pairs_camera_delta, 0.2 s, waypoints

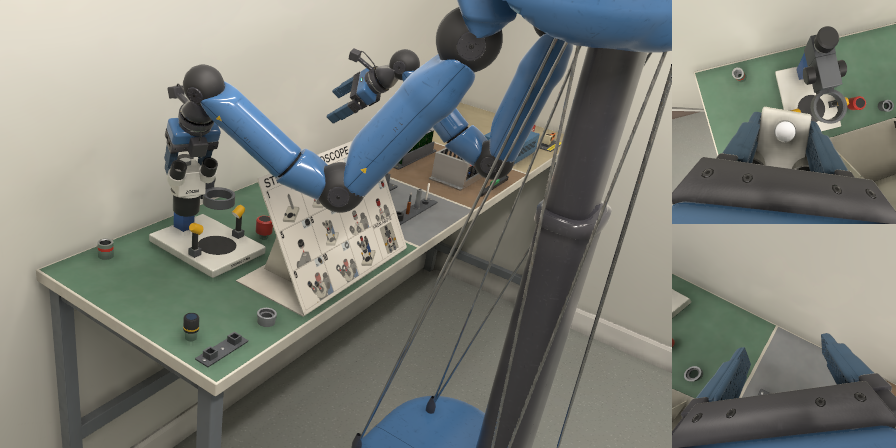R 0 -314 1881, -76 35 56, 14 -75 65, 94. L -311 -117 1477, -30 62 72, 87 -12 47, 58. Base. Camera 857, 11 -88 -46

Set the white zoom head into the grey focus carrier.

R: position x=+2 y=+0 z=+0 rotation rx=+0.0 ry=-0.1 rz=+0.1 | L: position x=+30 y=-39 z=+27 rotation rx=+2.3 ry=-14.1 rz=-7.3 grip=-10 | base forward=+0 left=+0 turn_left=+0.0
